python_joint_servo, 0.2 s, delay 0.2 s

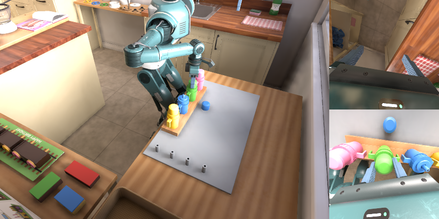R joints 82 98 -83 138 -90 88 31, 271 -357 145, 1 1 -100, 17 -98 0, 45. L joints -21 127 27 88 124 -92 14, 430 416 340, 0 0 -100, 0 100 0, 110. Torso joints 359. Base. Camera 400 -1276 791, -22 70 -68, 95 30 0
right.servo_j([1.430, 1.704, -1.443, 2.416, -1.569, 1.539, 0.540])
right.gripper.move(0.045)
left.servo_j([-0.369, 2.208, 0.469, 1.540, 2.159, -1.605, 0.247])
left.gripper.move(0.110)
torso.move(0.359)
base.move(0.000, 0.000, 0.000)

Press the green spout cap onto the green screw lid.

right.servo_j([1.435, 1.701, -1.434, 2.412, -1.555, 1.553, 0.539])
right.gripper.move(0.036)
left.servo_j([-0.369, 2.208, 0.469, 1.540, 2.158, -1.605, 0.247])
